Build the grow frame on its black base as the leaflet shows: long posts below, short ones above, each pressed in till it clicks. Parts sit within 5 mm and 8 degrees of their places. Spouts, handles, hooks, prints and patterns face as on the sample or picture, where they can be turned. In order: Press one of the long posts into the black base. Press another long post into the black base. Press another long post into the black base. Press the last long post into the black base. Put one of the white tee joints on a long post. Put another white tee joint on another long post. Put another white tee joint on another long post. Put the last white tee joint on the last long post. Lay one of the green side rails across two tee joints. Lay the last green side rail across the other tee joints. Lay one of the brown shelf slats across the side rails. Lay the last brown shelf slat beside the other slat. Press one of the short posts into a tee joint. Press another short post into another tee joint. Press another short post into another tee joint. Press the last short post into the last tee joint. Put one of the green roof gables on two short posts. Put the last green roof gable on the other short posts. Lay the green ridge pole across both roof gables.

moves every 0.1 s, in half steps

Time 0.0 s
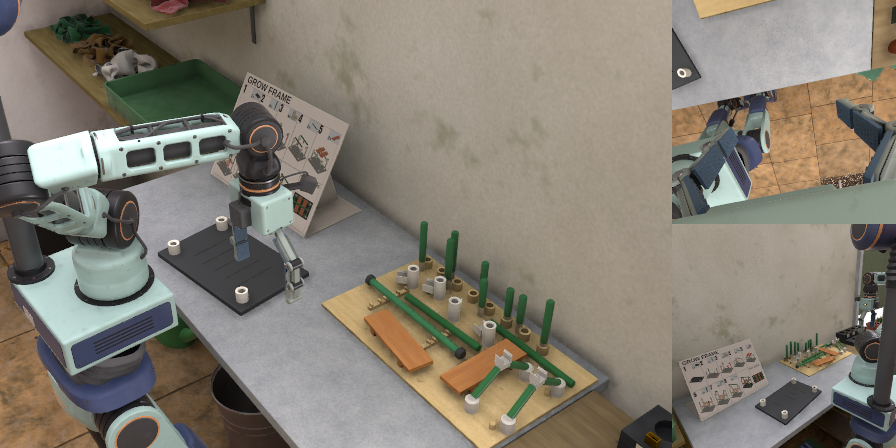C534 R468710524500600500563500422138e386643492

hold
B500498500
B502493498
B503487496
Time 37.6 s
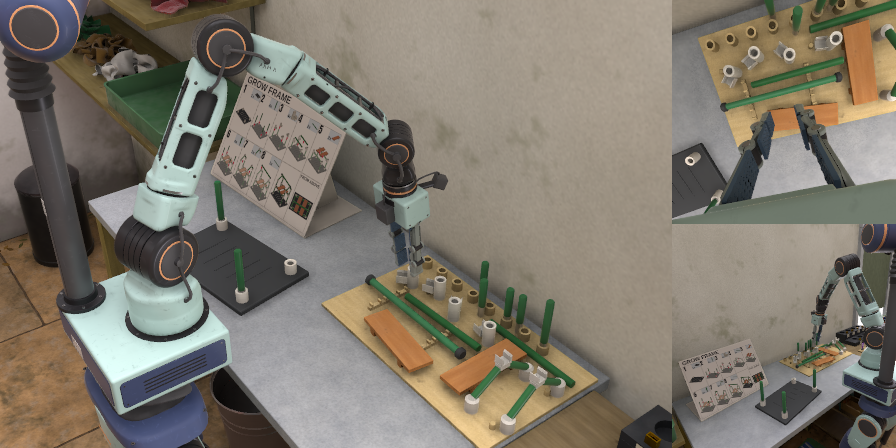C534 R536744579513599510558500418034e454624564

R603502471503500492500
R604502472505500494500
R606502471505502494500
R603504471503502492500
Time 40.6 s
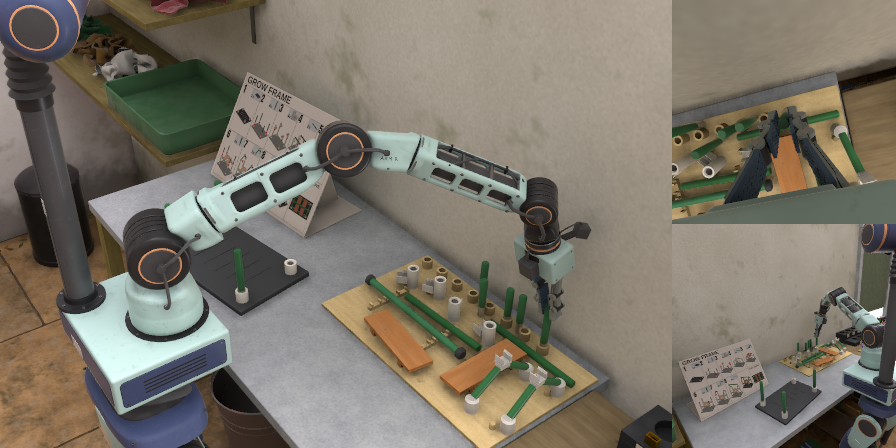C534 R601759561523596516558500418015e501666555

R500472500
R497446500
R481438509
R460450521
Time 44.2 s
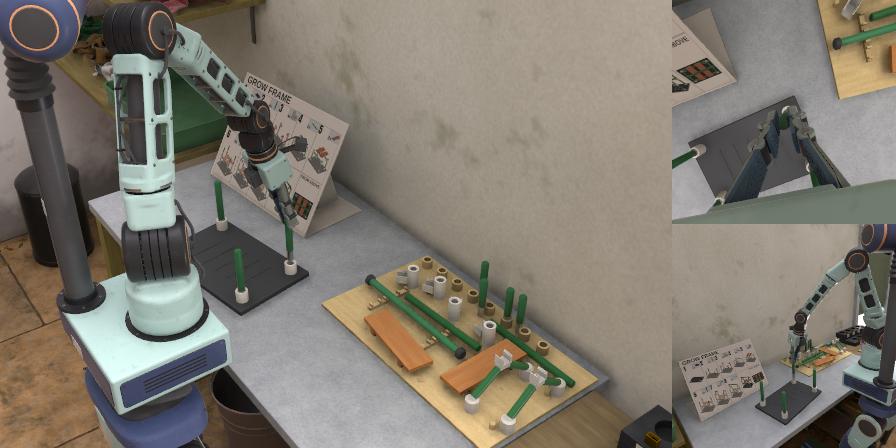C534 R470749629523596516557500418015e419618567

R502512501
R502524501
R502530501
R500530500
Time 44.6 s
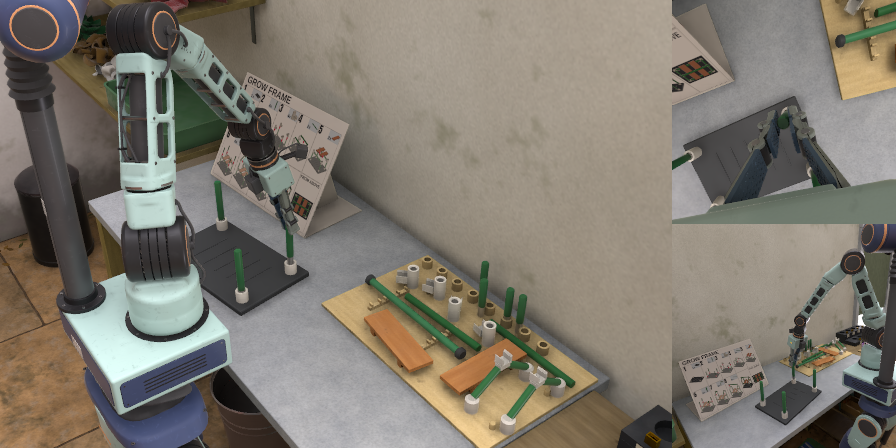C534 R470754629523596516557500418015e420620571

R500530500
R502530501
R502530501
R503534502
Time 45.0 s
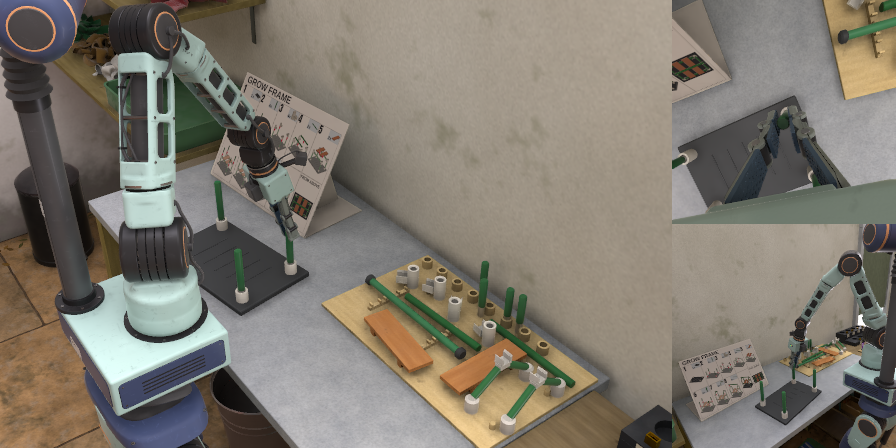C534 R470758629523596516557500418015e421622575

R505536504
R505536504
hold
hold
R503516502
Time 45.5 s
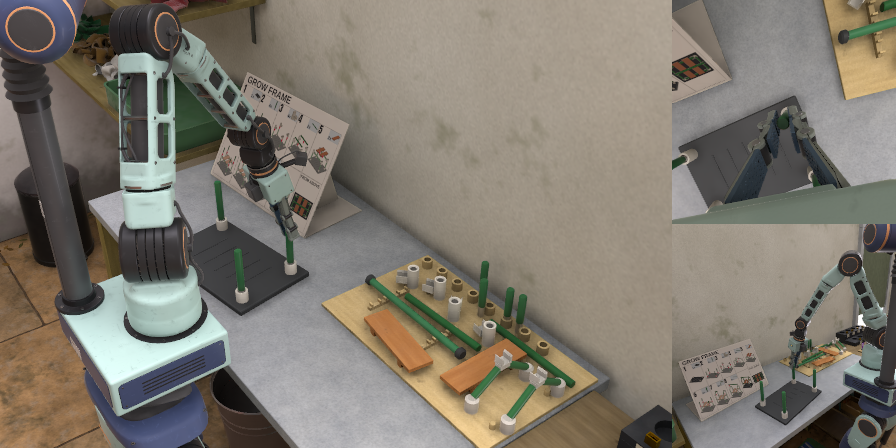C534 R470758629523596517557500418015e421622575

R502498501
R500494500
hold
hold
R502494501500500500514
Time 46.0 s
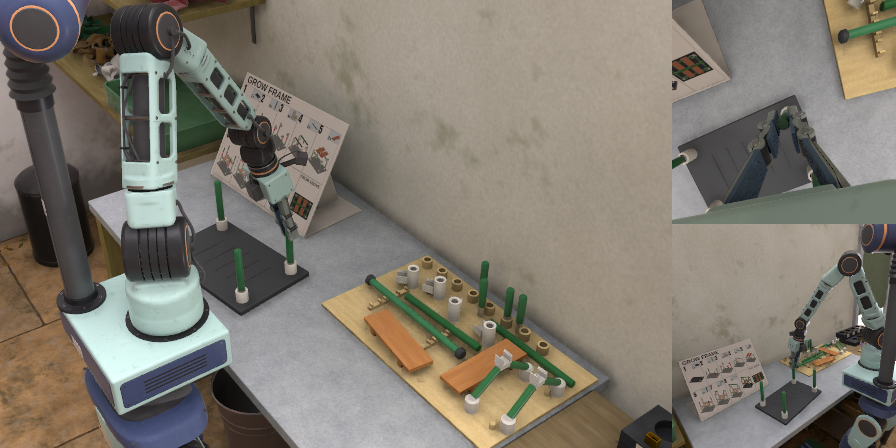C534 R470758629522596516557500418015e421621574

hold
hold
hold
R498496499
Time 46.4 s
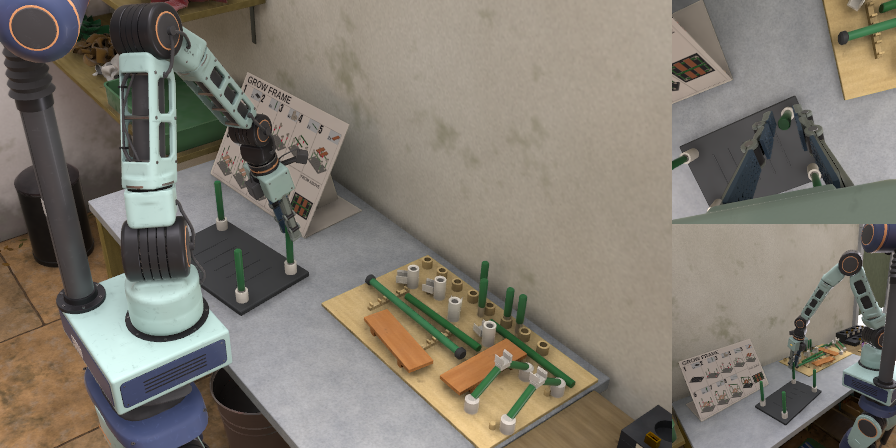C534 R470757629523596516558500418029e421621573

R500472497
R502448497e487484461
R512444494
R525456489499498502500
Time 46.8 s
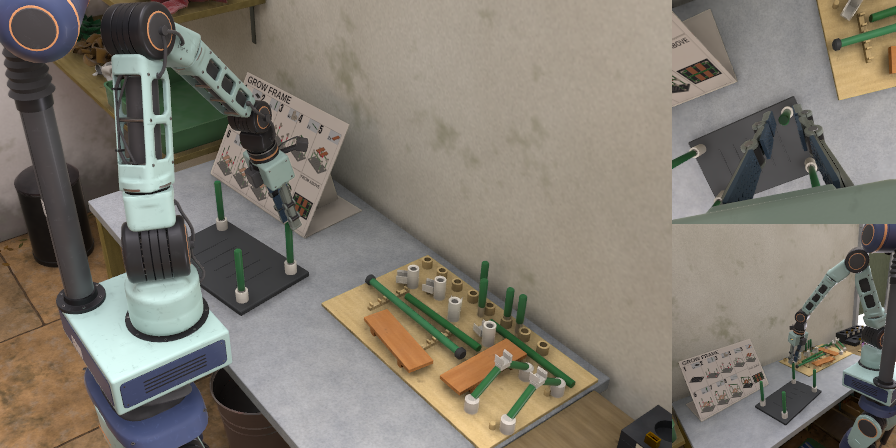C534 R471748629523596516558500418029e419618566

R556474477498494503500
R583488464498488503515
R594498459495482504500
R595502458494478505500
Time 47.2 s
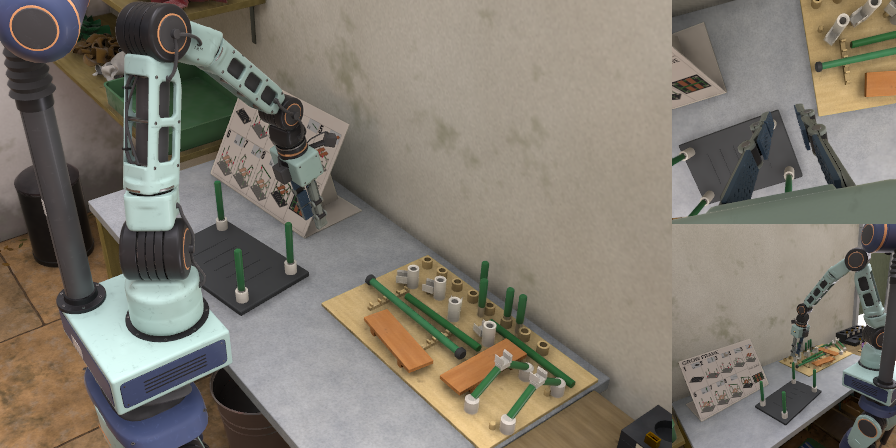C534 R487744622519597516564500423040e427618564

R596506456492476507500
R597506455492476507500
R596508456494478505500
R599510456494478505500
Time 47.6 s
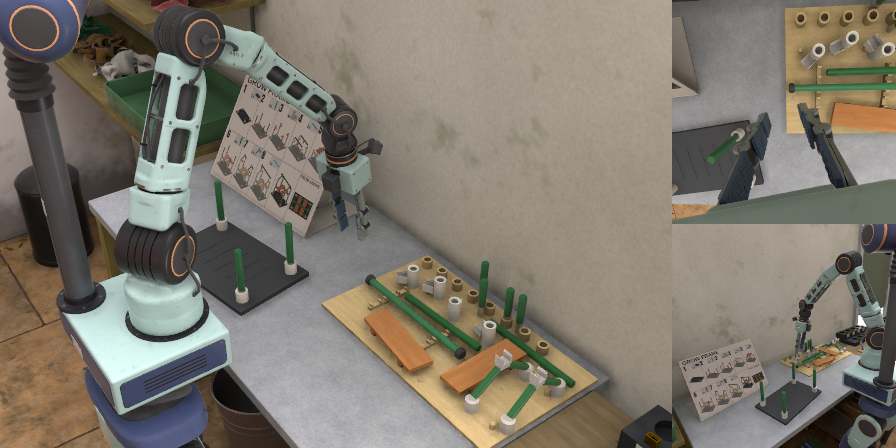C534 R508745612511599513577500436044e441621568

R598514457492476504500
R596516456492476504500
R596516456492478504500
R596518456490478503500
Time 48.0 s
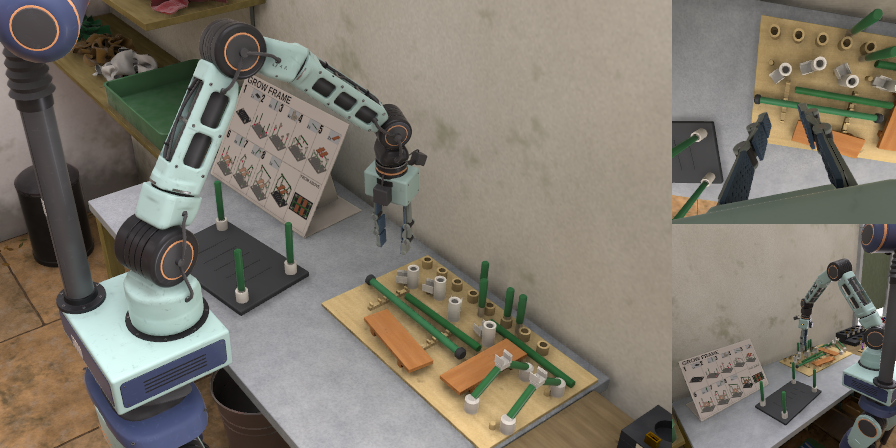C534 R529748603504600509587501450044e458629572

R596524456492476501500e573550516
R592528458492478501500
R592536458492478501500
R585542461492480501500
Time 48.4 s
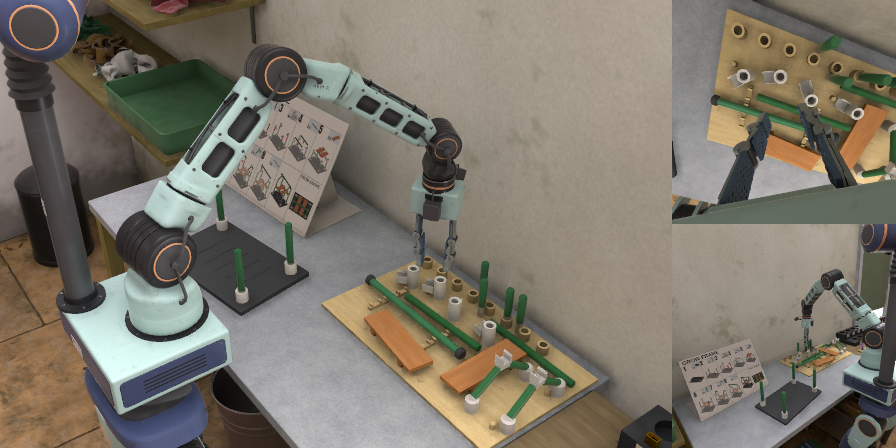C534 R550755594500600503594501466044e475642574

R564548470496488499500
R538546485498494499500
R516528495
hold
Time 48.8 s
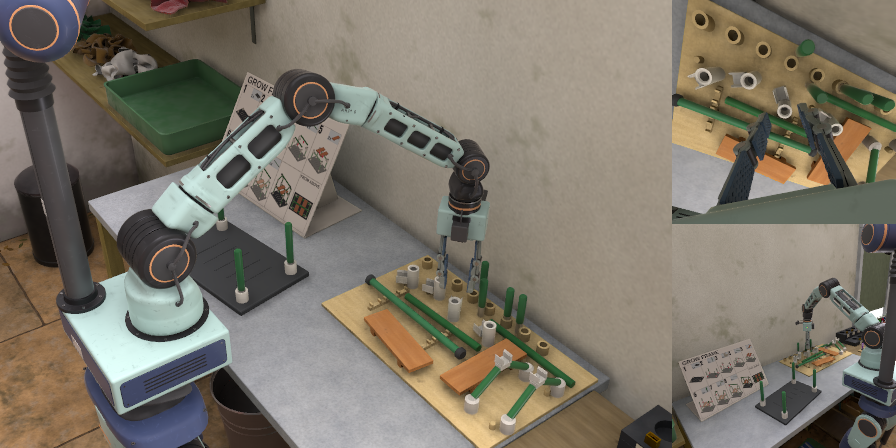C534 R560764589499600500596501473044e484652574

R500498500
hold
R500504500
R498524499
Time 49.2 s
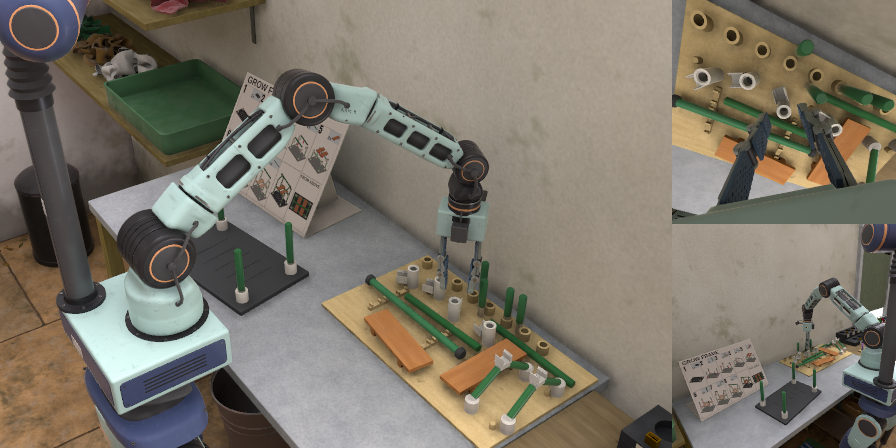C534 R560764589500600500596500472044e484651574

R496546495
R498556496
R498554499
R500542500
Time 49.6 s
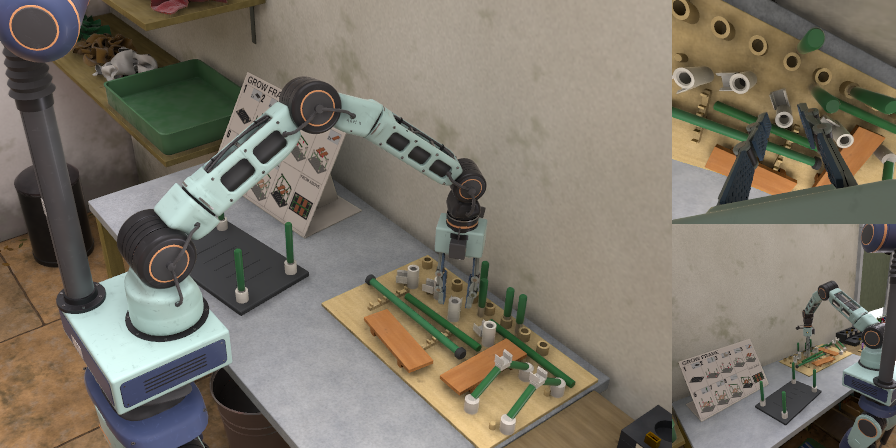C534 R559775589500600500596500472044e487656575

R500528500500498500500
R500514500
hold
hold
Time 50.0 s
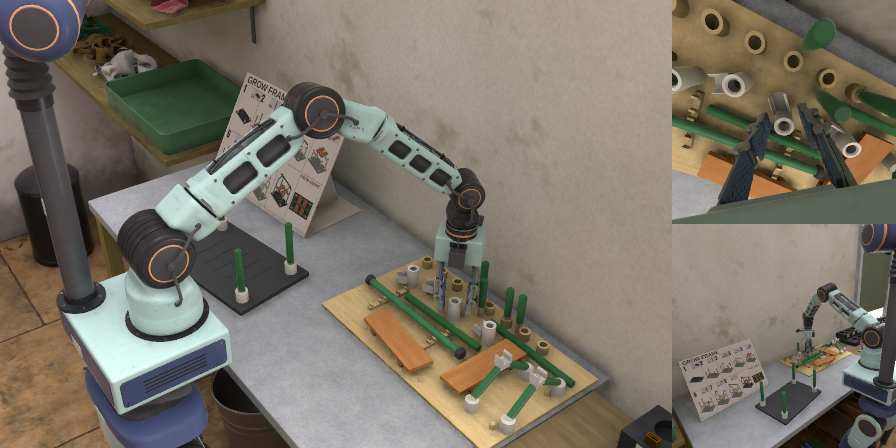C534 R559779589500600500596500473044e488658575

R500500500500500500460
R500500500500500500460
R500500500500500500460
R500500500500500500466
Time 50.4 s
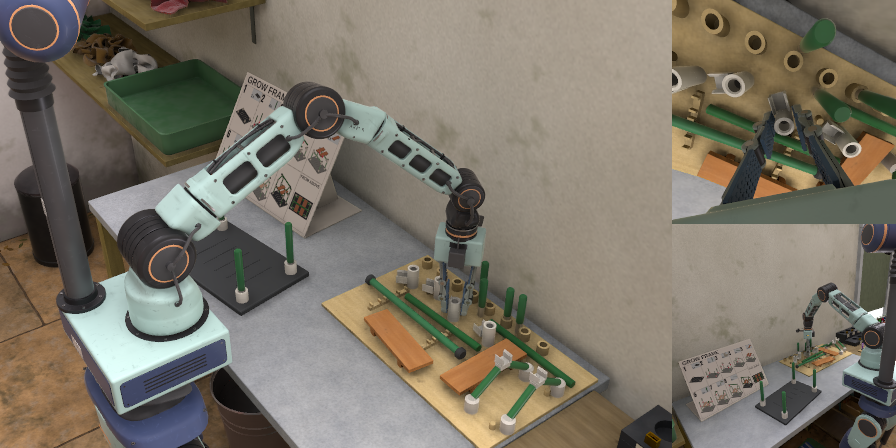C534 R559779589500600500596500473025e488658575

hold
hold
hold
hold
R495468504
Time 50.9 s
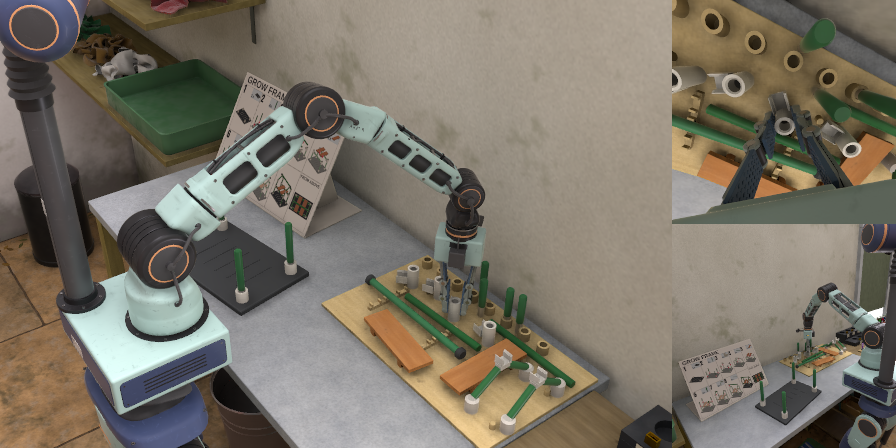C534 R559778589500600500596500473025e488658575

R489438509500504500500
R466422522500512500500e452450512
R445424534500520500500
R433432545500528500500
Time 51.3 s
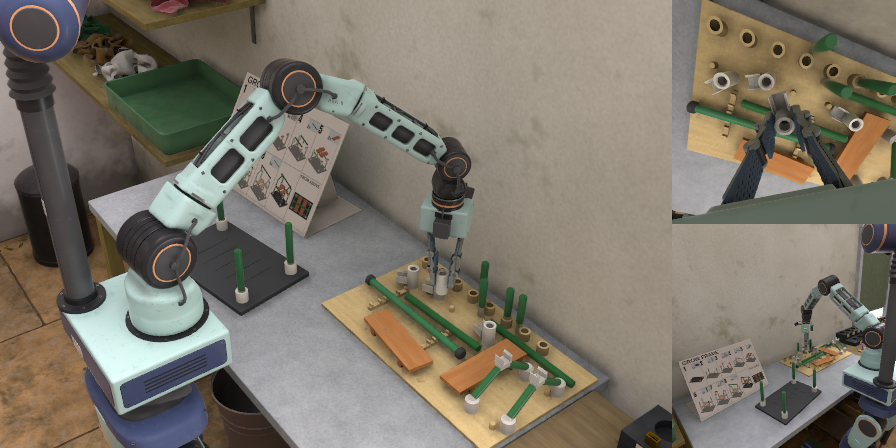C534 R551762594501600501593499463025e478647577

R427444546499534502500
R427458546499538502500
R427464549499538502500
R427466549499538502500
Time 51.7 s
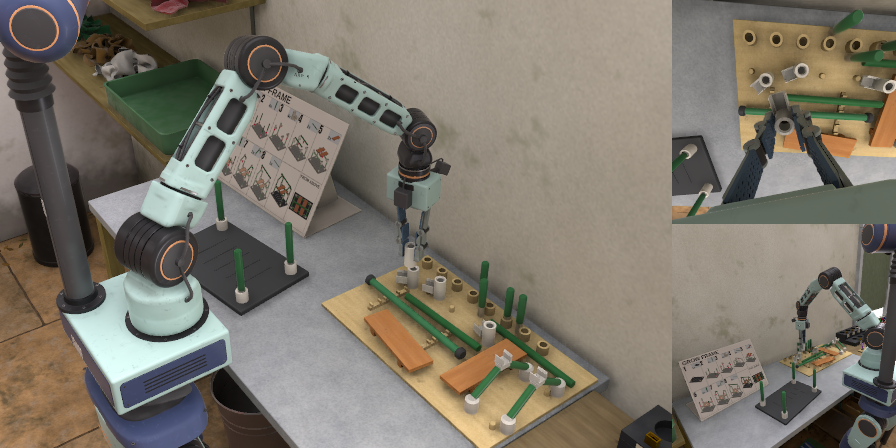C534 R534752605501600500579499438025e464638580

R425468549502538501500
R424472551502538501500
R425474549499538502500e439480515
R424476551499538502500e438484514
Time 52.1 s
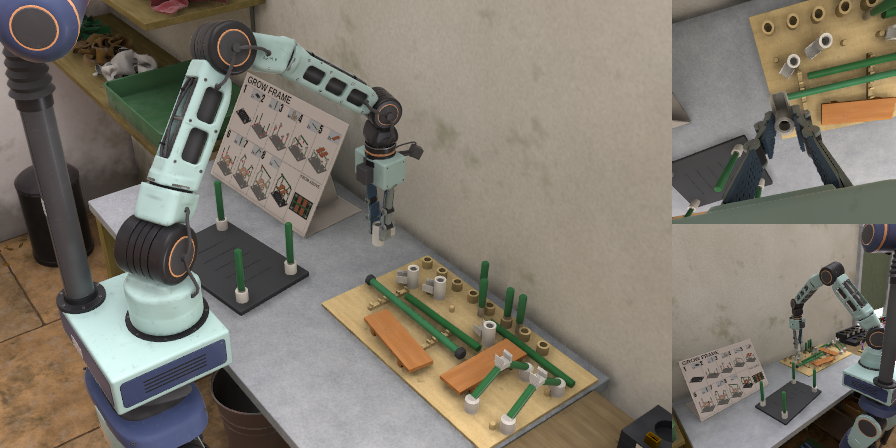C534 R518746616501600500557500418025e450632583

R422478552500538500500e443484508
R425478549500538500500e445486504
R424480551502538501500e448488504
R421482551500538503500
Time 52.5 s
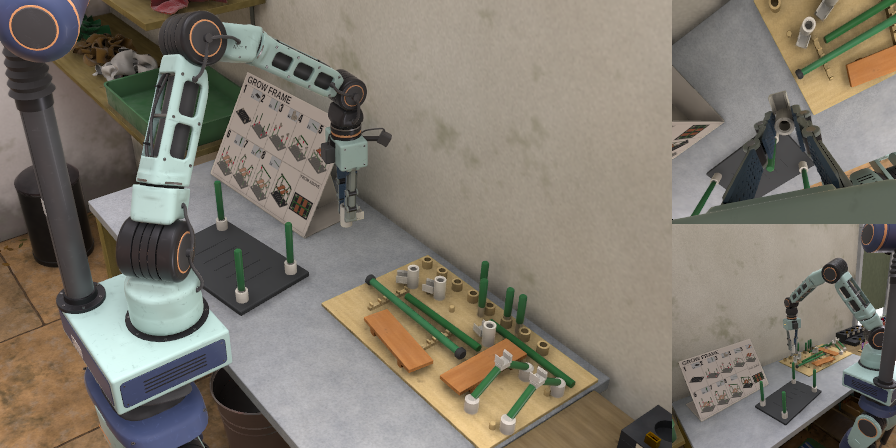C534 R500742627501600500532500405025e437629584

R422482550499538502500
R424484551500538500500
R422486552500538500500
R420488553500538500500
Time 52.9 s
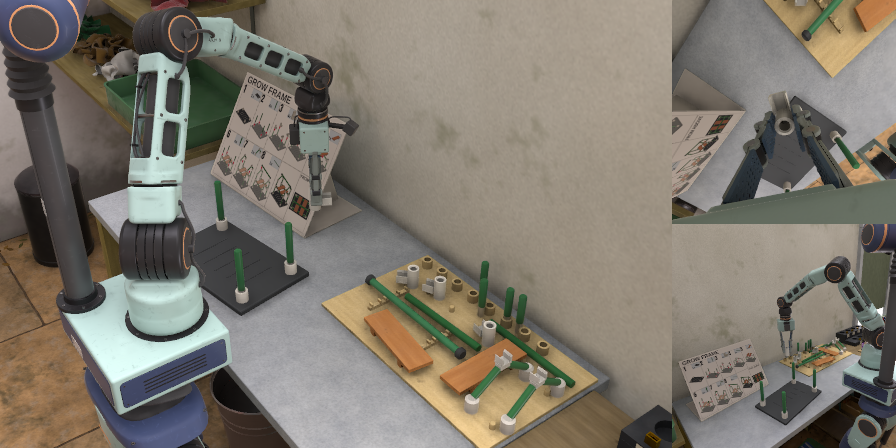C534 R483738638500600500504500400025e427627584

R422488552500538500500
R422488552502540501500
R421490551502538501500e452510512
R420492553500538500500
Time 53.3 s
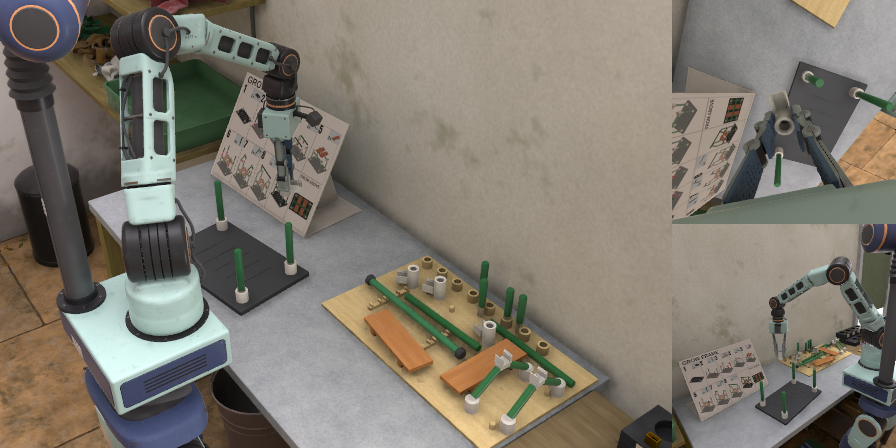C534 R466736649500600500475500403025e417629586

R420494553500538500500
R420496553500538500500
R422496552502538501500
R420498553502540501500
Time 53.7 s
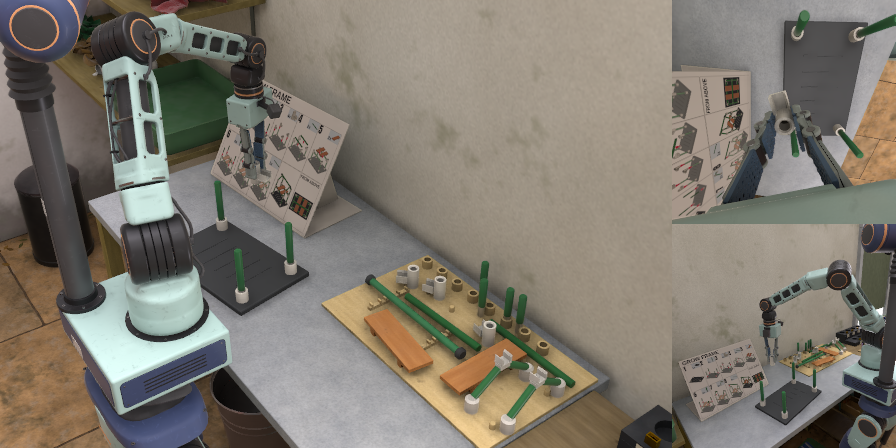C534 R448735661500600500448500415025e407632590

R421502554502538501500
R417510556500534500500
R414516556500528500500
R430526545502518501500
